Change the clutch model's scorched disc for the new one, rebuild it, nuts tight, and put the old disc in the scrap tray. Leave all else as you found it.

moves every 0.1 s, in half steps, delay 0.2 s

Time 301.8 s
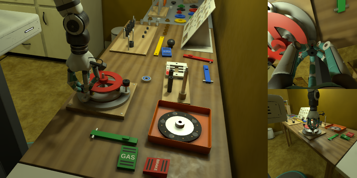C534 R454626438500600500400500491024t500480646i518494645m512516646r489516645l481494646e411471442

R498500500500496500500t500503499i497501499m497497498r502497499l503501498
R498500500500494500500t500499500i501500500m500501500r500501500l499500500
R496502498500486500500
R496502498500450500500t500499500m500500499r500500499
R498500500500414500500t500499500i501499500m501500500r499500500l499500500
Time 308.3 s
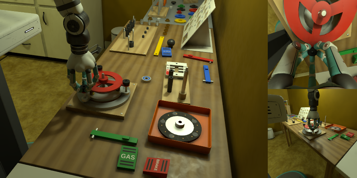C534 R454626438500600500477500403023t500480645i520494646m511516646r488516646l481494646e411471442

R498496498500604500500
R498496500500604500500
R498496500500604498500
R498496500500604498500
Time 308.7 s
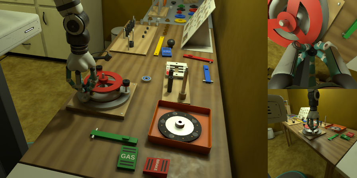C534 R454626438500600500420500440023t500480645i520494646m511516646r488516646l481494646e411471442

R498496500500576500500
R498496498500534500500i486505492r509491493
hold
Rt500506497i488504494m493492495r507493495l512501494
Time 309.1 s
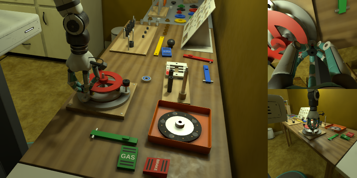C534 R454626438500600500400500491023t500480645i520494646m511516646r488516646l481494646e411471442

Rt500505498i491503495m495494496r506495496l510500495
hold
hold
Rr506494496
R498494500
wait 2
Rt500504498i493503497m496495497r505496497l508500496
R498496498502498500500t500501499i498501499m499499499r501499499l502500499
R498496498502494500500t500499500i501500500m500501500r499500500l499500500
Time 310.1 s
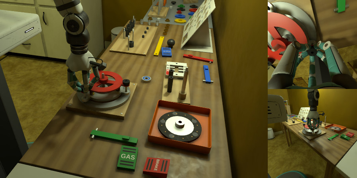C534 R454626438500600499400500491024t500480646i520494646m512516646r488516646l481494646e411471442

R498496498500486500500r500501500
R498496498500452500500t500499500m501500500r500501500l499500500
R496496500500416500500t500499500i501499500m501501500l499499500
R496498498500400500500t500497500i503499500m502502500r499503500l497499500
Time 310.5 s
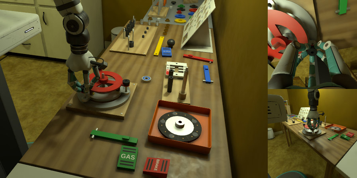C534 R454626438500600500404500472028t500478646i521494647m512518646r486518646l479493646e411471442

R498500498500396500500t500497500m502502500
R498500498500396500500i502499500r499502500
R498498498500396500500m501502500r499501500
R496498498500396500500t500499500i501499500r499501500l499499500
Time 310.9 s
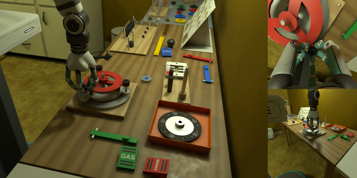C534 R454626438500600500451500413033t500475646i524493647m514520646r486520646l477493646e411471442

R496498500500396500500l499499500
R498498500500396500500
R498498498502396500500l499500500
R498498498502396500500
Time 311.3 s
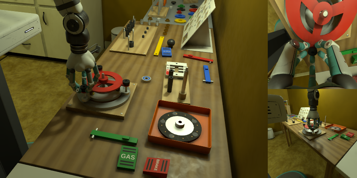C534 R454626438500600500538500407036t500474646i525492647m515521646r485521646l476492646e410471442

R498498498500398500500
R498498498500396500500
R498498498500396500500
R498498498500396500500
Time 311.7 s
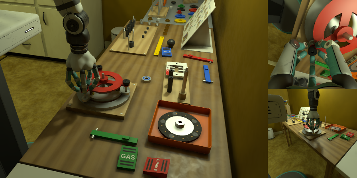C534 R454626438500600500592500462036t500474646i525492647m515521646r485521646l475492646e410471442

R496498498500396500500
R496498498500396500500
R498498500500398500500
R498498500500398500500
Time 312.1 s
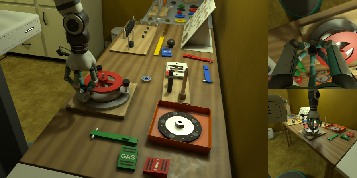C534 R454626438500600500592500539036t500474646i525492647m515521646r485521646l475492646e410471442

R498500498500396500500
R498500498500396500500
R498498498500396498500
R498498498500396498500
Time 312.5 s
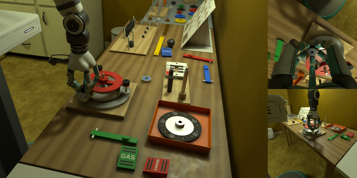C534 R454626438500600500546500589036t500474646i525492647m515521646r485521646l475492646e411471442

R496498498500396500500
R498498498500396500500
R498498498500396500500
R498498500500396500500
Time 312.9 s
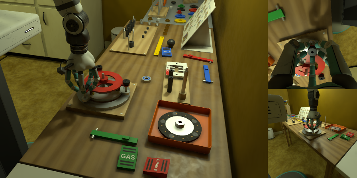C534 R454626438500600500459500591036t500474646i525492647m515521646r485521646l475492646e410471442

R496498500500396500500
R496498498500398500500
R498498498500424500500
R498498498500466500500
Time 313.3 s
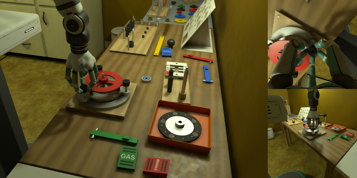C534 R454626438500600500410500544036t500474646i525492647m515521646r485521646l475492646e410471442

hold
hold
hold
hold
hold
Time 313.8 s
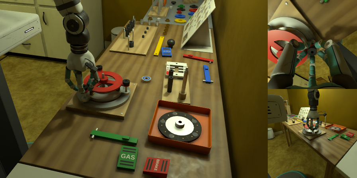C534 R454626438500600500405500530036t500474646i525492647m515521646r485521646l475492646e410471442

R498500498
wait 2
Rl499500500
Rt500503500i496501500m498497500r502498500l503501500
R498498500500502498500t500504500i495502500m498496500r502497500
R498498500500506498500t500504500m498496500r502497500l504501500
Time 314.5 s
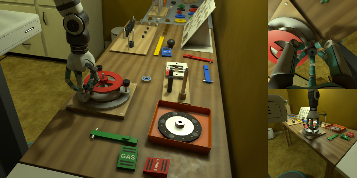C534 R454626438500600500405500530033t500476646i523492647m514520646r486520646l476492646e411471442

R496500498500514500500t500504500i495502500m497496500r502496500l504501500
R496500498500548500500t500500501r502496500l504501500
R498498498500584500500t500499500i500500499m500501500r502497500l504501500
R498498498502600500500t500504498i495503497m497496498r503496498l504501498
